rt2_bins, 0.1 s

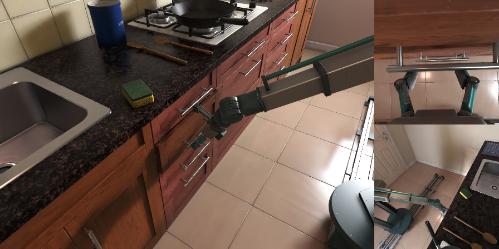R 841 -26 15, 45 -24 -86, -47 -88 0, 76. Base. Camera 796 699 714, 10 -76 -65, -99 -11 -3

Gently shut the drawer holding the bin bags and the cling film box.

0 131 127 128 128 126 128 53 128 128 128
